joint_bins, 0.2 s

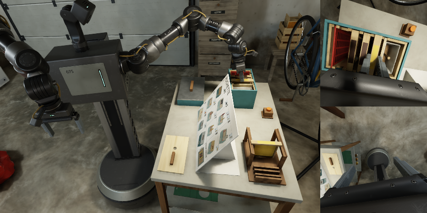R joints 149 -6 -133 101 -29 49 -159, 457 -10 310, 0 0 -100, 0 -100 0, 110. L joints 60 131 -88 84 -58 13 -53, 2 837 150, 5 24 -97, 97 -23 0, 19. Torso joints 726. Base. Camera 1011 381 846, -77 -3 -64, 4 99 -10

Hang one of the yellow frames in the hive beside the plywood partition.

128 128 128 128 128 128 128 255 130 127 125 129 130 126 129 0 128 128 128 128
